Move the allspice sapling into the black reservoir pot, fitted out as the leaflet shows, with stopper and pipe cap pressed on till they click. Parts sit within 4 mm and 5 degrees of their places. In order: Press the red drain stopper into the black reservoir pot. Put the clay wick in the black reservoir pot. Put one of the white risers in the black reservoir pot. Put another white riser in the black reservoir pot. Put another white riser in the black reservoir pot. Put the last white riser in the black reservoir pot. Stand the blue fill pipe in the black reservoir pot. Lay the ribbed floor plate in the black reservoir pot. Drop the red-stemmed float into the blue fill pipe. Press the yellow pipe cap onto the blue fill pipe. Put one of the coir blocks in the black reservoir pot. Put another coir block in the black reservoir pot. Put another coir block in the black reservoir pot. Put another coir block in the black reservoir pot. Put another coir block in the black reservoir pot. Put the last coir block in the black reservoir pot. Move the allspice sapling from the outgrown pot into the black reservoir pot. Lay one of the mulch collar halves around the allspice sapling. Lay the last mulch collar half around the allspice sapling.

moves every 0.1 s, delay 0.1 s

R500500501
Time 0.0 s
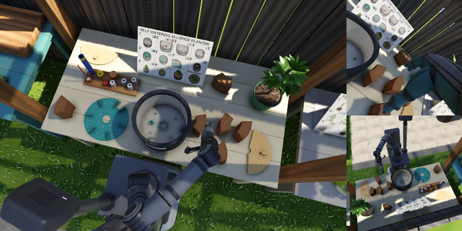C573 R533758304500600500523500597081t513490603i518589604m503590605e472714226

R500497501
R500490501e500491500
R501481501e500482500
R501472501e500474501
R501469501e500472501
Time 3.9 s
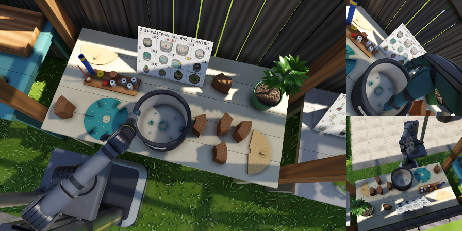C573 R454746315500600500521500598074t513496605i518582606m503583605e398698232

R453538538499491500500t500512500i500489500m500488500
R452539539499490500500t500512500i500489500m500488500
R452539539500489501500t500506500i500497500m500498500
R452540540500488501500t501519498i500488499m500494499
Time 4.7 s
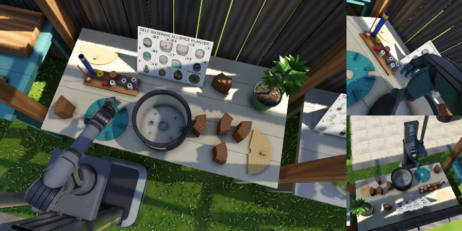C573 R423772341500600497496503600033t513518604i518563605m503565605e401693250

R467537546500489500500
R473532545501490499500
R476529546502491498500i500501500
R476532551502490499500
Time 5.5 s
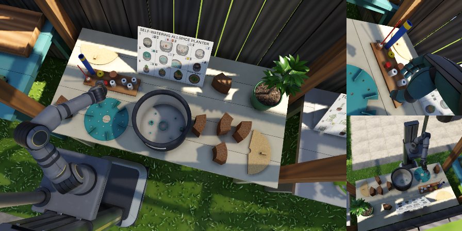C573 R404797373502600495472505596040t513513604i518566605m503566605e377706297

R480540560501488501500
R481540560501488501500
R482544556501489500500
R485551547501492500500
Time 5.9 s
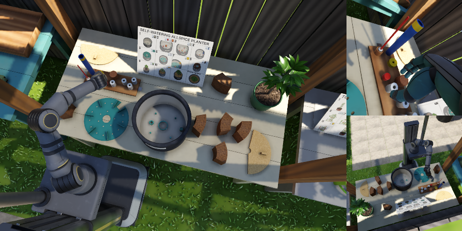C573 R397810392502600494459506591040t513513604i518566605m503566605e378723313

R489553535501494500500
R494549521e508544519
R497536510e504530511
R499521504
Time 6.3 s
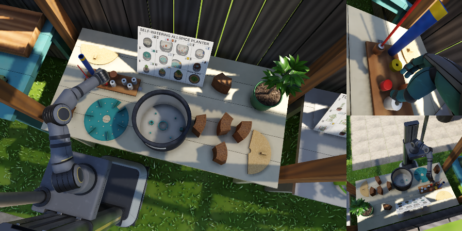C573 R394827401503600494455506589040t513513604i518566605m503566605e380738320

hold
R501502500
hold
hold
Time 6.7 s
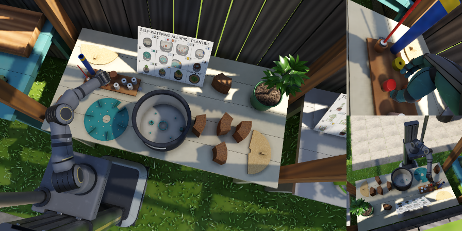C573 R394829402503600495455506589040t513513604i518566605m503566605e380740321

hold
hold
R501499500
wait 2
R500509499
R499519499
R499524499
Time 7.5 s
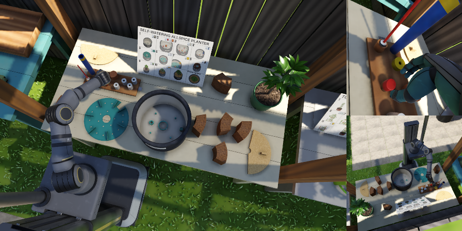C573 R394830401503600495455505589040t513513604i518566605m503566605e381741321

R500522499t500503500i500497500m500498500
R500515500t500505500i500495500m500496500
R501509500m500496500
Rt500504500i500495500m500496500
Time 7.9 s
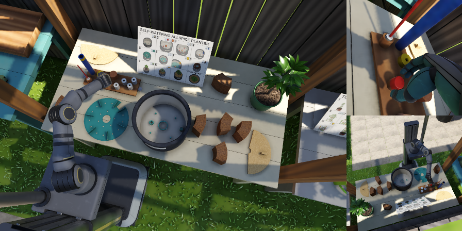C573 R394837401503600495455506589035t513516604i518562605m504563605e382745322

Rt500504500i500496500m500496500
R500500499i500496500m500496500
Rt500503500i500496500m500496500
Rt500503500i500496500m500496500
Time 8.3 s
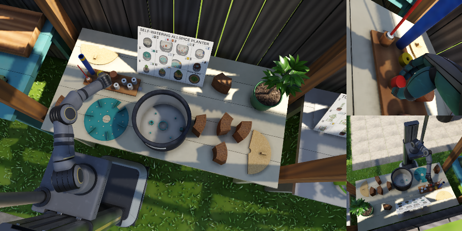C573 R394838401503600495455505589026t513520604i518558605m504559605e382745322

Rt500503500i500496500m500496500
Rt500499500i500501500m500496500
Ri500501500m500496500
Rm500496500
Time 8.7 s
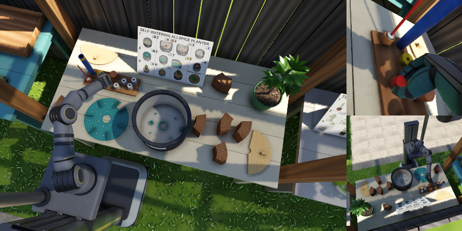C573 R394838401503600495455505589023t513520604i518556605m504554605e382745322

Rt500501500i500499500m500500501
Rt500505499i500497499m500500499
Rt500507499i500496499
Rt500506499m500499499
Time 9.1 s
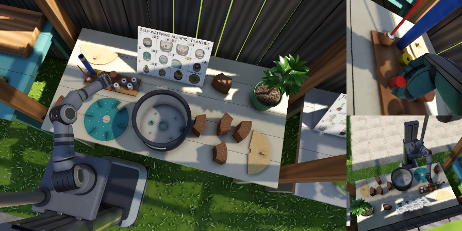C573 R394838401503600495455505589022t513520604i518555605m504553605e382745322

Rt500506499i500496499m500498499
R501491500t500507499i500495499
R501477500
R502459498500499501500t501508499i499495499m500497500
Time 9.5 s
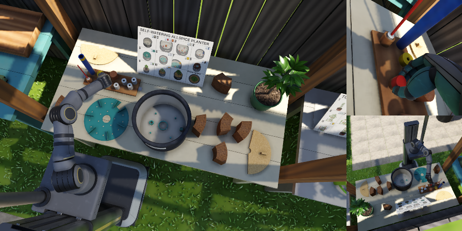C573 R394837401503600495455505589020t513522604i518555605m503554605e382743322

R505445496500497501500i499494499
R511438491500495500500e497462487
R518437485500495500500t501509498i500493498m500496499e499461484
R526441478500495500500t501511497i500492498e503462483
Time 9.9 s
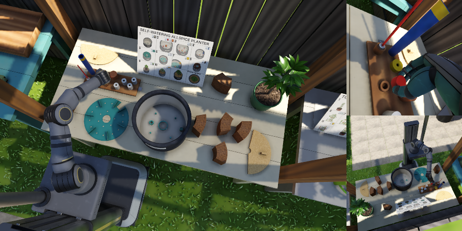C573 R396819400503600496452505587020t513522605i518555605m503553605e381731318

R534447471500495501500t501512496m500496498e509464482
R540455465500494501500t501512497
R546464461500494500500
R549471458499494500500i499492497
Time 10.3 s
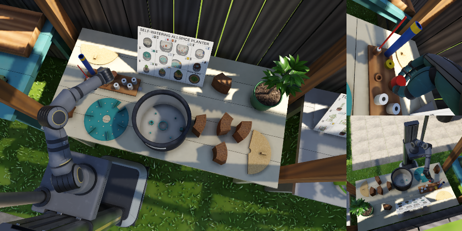C573 R406802391502600497446504584019t513522604i518555605m503553605e384720312

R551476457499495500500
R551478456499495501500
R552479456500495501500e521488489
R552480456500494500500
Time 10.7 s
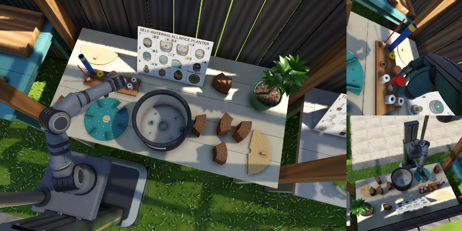C573 R423794377502600497441504581019t513522604i518554605m503552605e392713307

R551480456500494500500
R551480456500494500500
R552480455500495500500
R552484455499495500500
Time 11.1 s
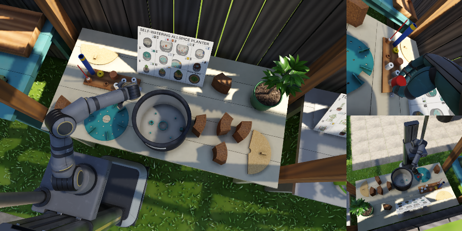C573 R440787363502600498436503577019t513522604i517555605m503552605e400711304

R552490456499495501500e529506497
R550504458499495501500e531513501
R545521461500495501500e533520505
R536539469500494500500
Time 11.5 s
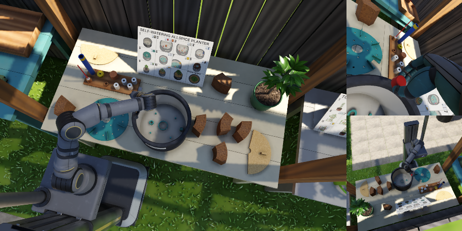C573 R457785348502600497432503573019t513522604i517554605m503552605e410714303

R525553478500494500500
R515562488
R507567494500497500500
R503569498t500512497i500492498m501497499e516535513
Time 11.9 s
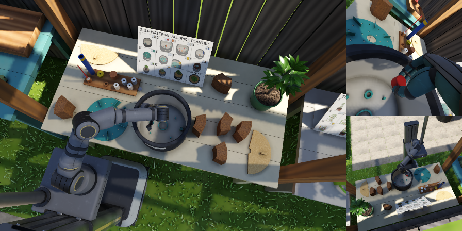C573 R466803341502600497428503569019t513522604i517554605m503552605e419724307

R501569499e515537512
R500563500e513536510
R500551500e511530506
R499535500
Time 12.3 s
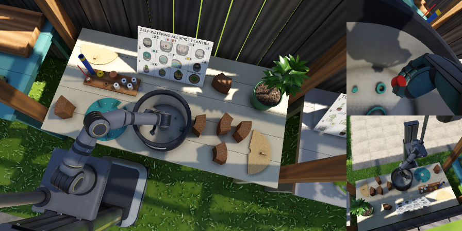C573 R466825341501600497427503568019t513522604i518554605m504553605e424736310

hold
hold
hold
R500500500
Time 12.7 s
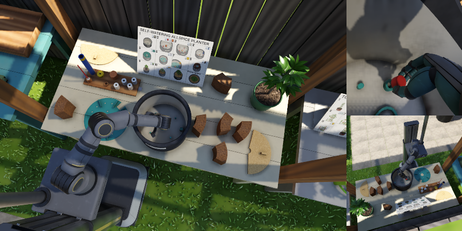C573 R466831341502600498427503568019t513522604i518554605m504553605e425739311

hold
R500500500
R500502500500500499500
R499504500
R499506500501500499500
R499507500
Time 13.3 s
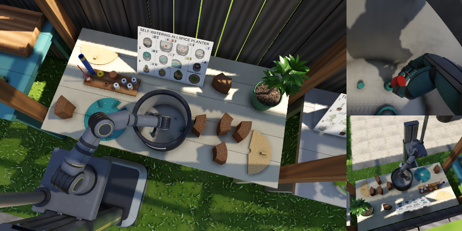C573 R466833341503600498427503568019t513522604i518554605m504553605e425739311

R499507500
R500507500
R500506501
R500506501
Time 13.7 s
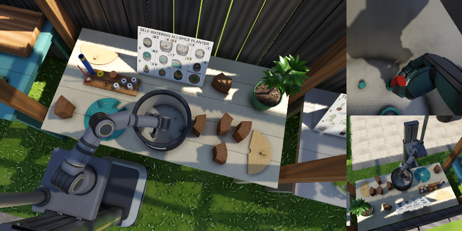C573 R466835341503600498427503568019t513522604i518554605m504553605e425740311

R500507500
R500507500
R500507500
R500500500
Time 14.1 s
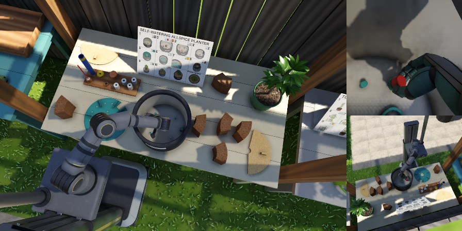C573 R466837341503600499427503568019t513522604i518554605m504553605e426741311

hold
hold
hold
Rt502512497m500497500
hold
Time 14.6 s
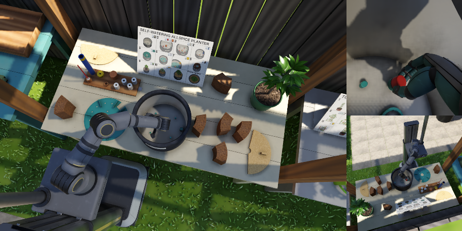C573 R466837341503600498427503568019t513522604i518554605m504553605e426741311

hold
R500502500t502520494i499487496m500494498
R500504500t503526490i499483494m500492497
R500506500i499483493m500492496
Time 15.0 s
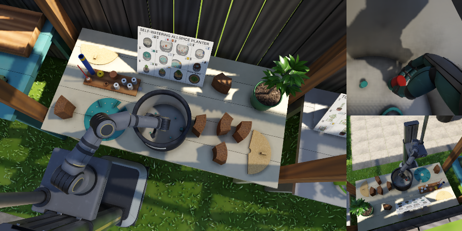C573 R466837341503600499427503568018t513523604i518554605m503552606e426741311

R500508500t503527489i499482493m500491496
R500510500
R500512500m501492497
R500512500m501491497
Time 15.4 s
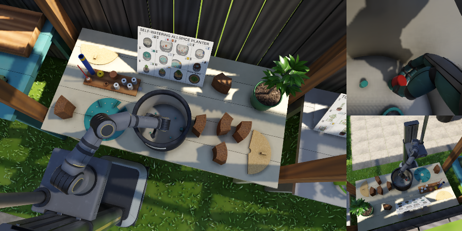C573 R466837341503600499427503568017t513523604i519554605m503551605e426742311

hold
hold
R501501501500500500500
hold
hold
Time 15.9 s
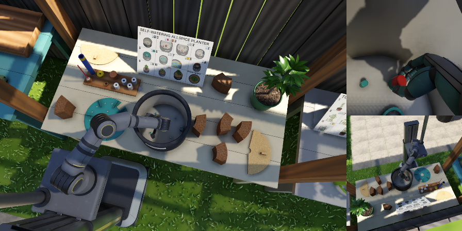C573 R466837341503600499427503568017t514523604i519553605m503551605e426742311

hold
R500500501
hold
hold
hold
R500500500
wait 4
Rt501514496i499491497m500495498
Rt500499500i500499500m500499500
Ri500501500m500501500
Rt500499500i500502500m500502500
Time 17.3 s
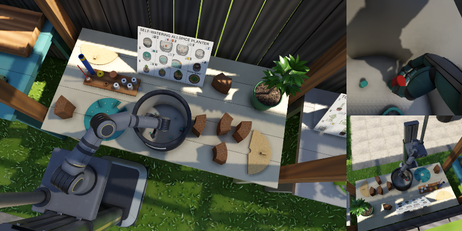C573 R466837341503600499427503568021t513520604i519555605m503552606e426741311

Rt500499500i500502500m500503500
Rt500498500i500503500m500503500
Rt500492500i500508500m500511500
Rt500494500i499507500m500509500
Rt499497500
Ri499502500
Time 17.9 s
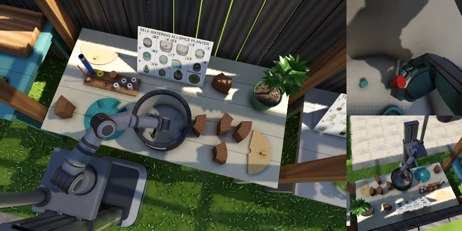C573 R466837341503600499427503568036t513514604i519563605m503562606e426741311

R500495500499500500500
R500486500i499500500
R500469500
R500452500
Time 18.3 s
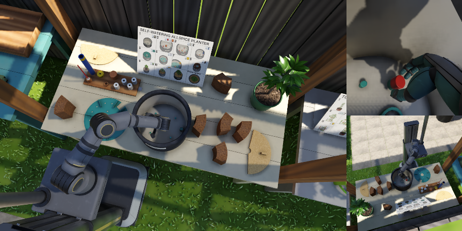C573 R466835341503600498427503568036t513515604i518563605m503563606e425739310

R500438500t500495500i500505500m501506499
R499431500t500489500i500511500m501511499e483462491
R500428500e482464490
R499428500e483467488
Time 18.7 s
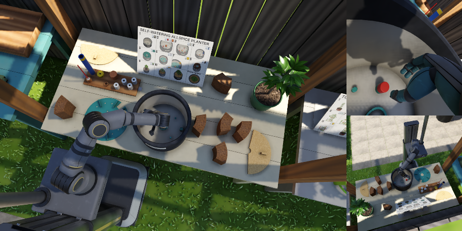C573 R466815341503600498427504568049t512509604i518570605m504570605e420726307

R500429504501500500500e485470487
R501432511502500499500e487474487
R501441524505501497500e488481491
R501455539509502494500e490489496
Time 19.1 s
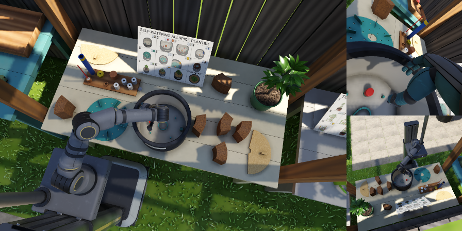C573 R466792343504600500427503568058t512504604i518574605m504574605e415717303

R500474554513503492500
R499491567516505491500
R497502575518507491500
R494507580520509491500
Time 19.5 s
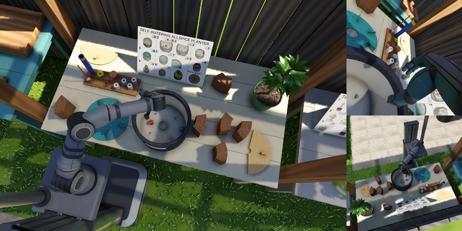C573 R466783362513598514430499571058t513504604i518574605m504574605e413717305

R490508581520511492500e491514516
R487506581521513493500e489516517
R484506581521516496500
R481505580521519498500
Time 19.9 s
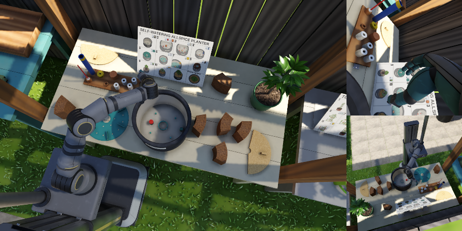C573 R463785389524592532439488578058t513504604i518574605m504574605e410722310

R476507578520523501500
R472510574518528505500
R467517565515532510500
R464525553511535514500
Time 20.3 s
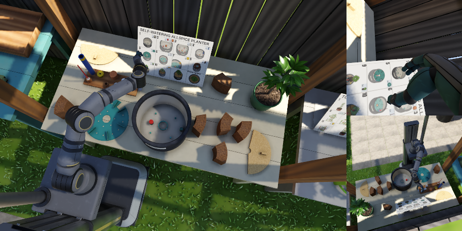C573 R455787415532584544461469587058t513504604i518574605m504574605e405729315

R460534538505536517500
R456543524499535520500
R452548511494533522500
R449551500489531523500
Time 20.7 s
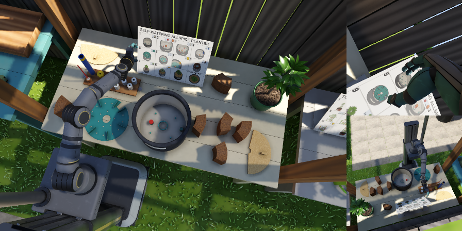C573 R441798427531588535505462592058t513504604i518574605m504574605e400736319

R445549491486527523500
R442549483483523523500
R442545479482519522500
R446539477482515519500
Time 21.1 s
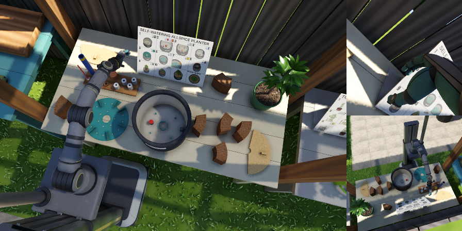C573 R422815423514598513541482589058t513504604i518574605m504574605e401742321

R455530479484511516500
R465521483488508512500
R478513488492505508500
hold
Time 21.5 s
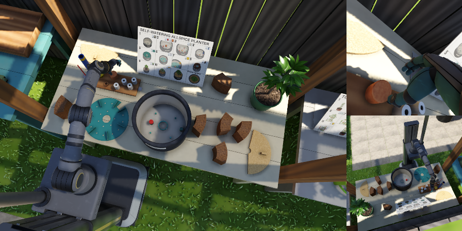C573 R407825416497600495554505584058t513504604i518574605m504574605e399746322

R496502497
hold
hold
hold
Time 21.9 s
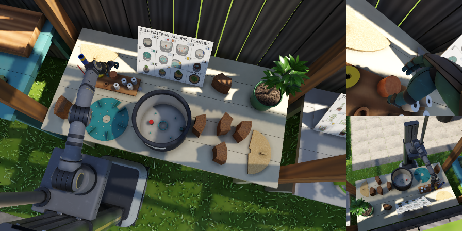C573 R405826415495600493554509583058t513504604i518574605m504574605e399746322

R501510499
R501520499
R501526499
R501524500t500504500i500497500m500497500
R501516500t500506500i500494500m500495500
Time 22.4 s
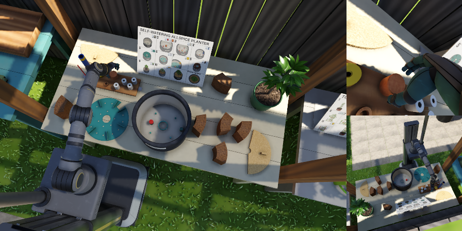C573 R405832414495600493554509583058t513504604i518574605m504574605e399751323

R500509499t500506500
Rt500506500i500495500m500495500
Rt500505500i500495500m500495500
Rt500504500i500495500
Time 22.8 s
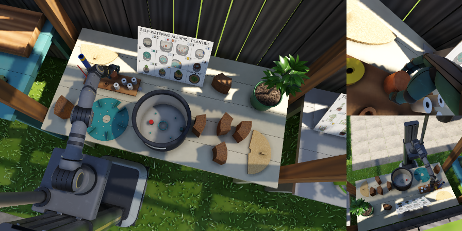C573 R405836414495600493554509583045t513511604i518568605m504568605e398753323

Rt500504500i500495500m499496500
Rt500499500i500501500m499496500
Rt500501500i500499500m500501500
R501500500t500507500i500496500m500499500
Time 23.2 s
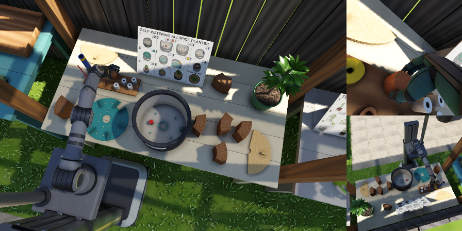C573 R405836414495600493554509583042t513511604i518566605m503565605e398753323

Rt501515498i500491499m500498499
Rt501518497i500489498m500495499
Rt501516497
Rt501517497i499488498m500493499
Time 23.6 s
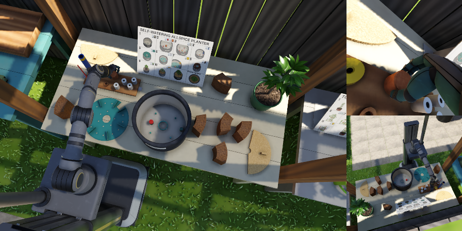C573 R405836414495600493554509583039t513514604i518564605m503565605e398753323

hold
hold
R501484500m501494499
R501467499
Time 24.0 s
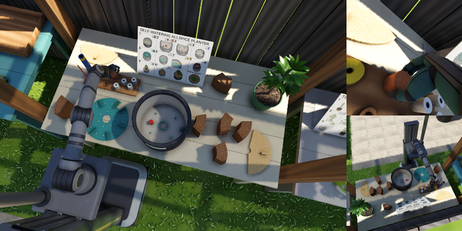C573 R405835414495600493554509583038t513513604i518564605m503564605e399753323

R500446500e502461494
R500435499e501457492
R500429499
R502428498
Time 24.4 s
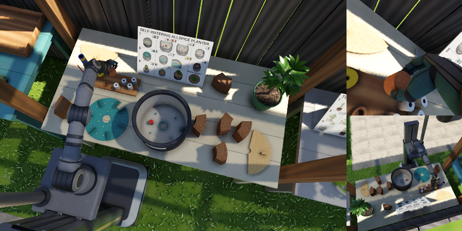C573 R405816414495600493554508583038t513513604i518564605m504565605e399739321

R505428494499503500500
R511430489499506500500
R520436480500510500500
R529444471500514500500
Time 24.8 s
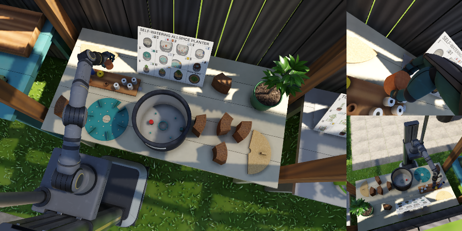C573 R408793412495600493559509580038t513513604i518564605m504565605e401727315

R538457461500516500500
R544469454499518500500e507460467
R549483450499518500500
R551491449500518500500
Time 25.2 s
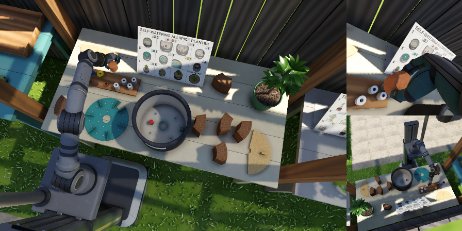C573 R421781398494600495573508568038t513513604i518564605m504565605e404713305

R552497448500518500500
R552499448500518500500
R552500447499518499500
R551500448499518499500
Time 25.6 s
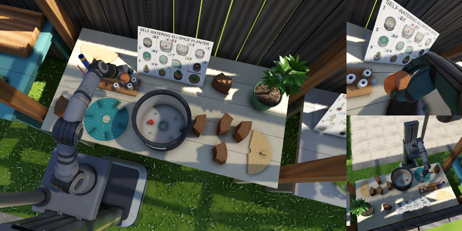C573 R439781382493600497585508552038t513513604i518564605m504565605e407705295

R551499448499518499500
R551499448500518500500
R551499448500518500500
R551500448500518500500
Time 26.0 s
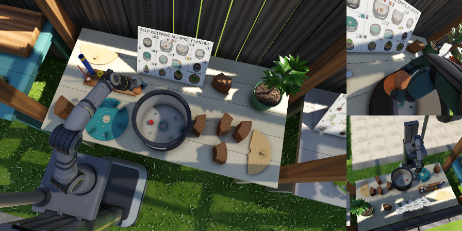C573 R456781365493600498594507533038t513513604i518564605m504565605e408701287

R551504448499518500500
R550509449499518500500
R547521452499518499500e509503499
R542532457500518499500
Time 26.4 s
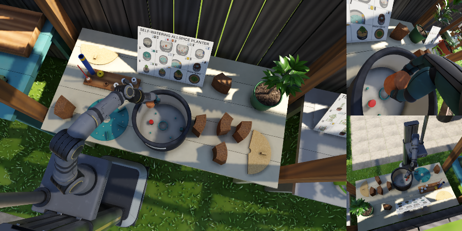C573 R473783348493600499599507513038t513513604i518564605m504565605e411701283

R534546466500515499500
R526556474500513500500
R516565484500509500500
R508569491
